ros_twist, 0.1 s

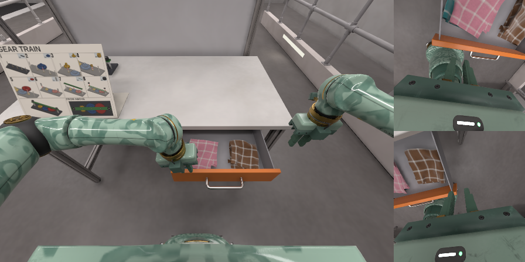R 423 -344 932, -1 -2 -100, -1 -100 2, 24. L 349 36 882, 1 -21 -98, 0 -98 21, 18. Base. Head 0 52. Camera 147 0 1347, 62 0 -79, 0 -100 0

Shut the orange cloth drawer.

right_twist: {linear: {x: 0.000, y: 0.000, z: 0.000}, angular: {x: 0.00, y: 0.00, z: 0.00}}
right_gripper: {position: 0.024}
left_twist: {linear: {x: 0.000, y: 0.000, z: 0.000}, angular: {x: 0.00, y: 0.00, z: 0.00}}
left_gripper: {position: 0.018}
cmd_vel: {linear: {x: -0.143, y: 0.000}, angular: {z: 0.00}}
head: {pan: 0.00, tilt: 0.00}
